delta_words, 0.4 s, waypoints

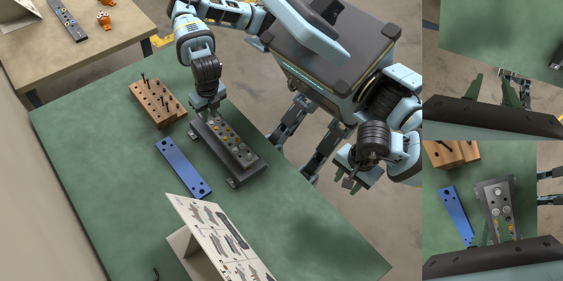R -33 880 703, 1 100 0, 82 -1 57, 22. L 346 855 435, 0 100 -1, -65 1 76, 42. Base. Camera 1028, -2 82 57, 100 3 0

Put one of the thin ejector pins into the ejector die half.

R left 129 away 89 tipaway 0 L right 0 B500500500
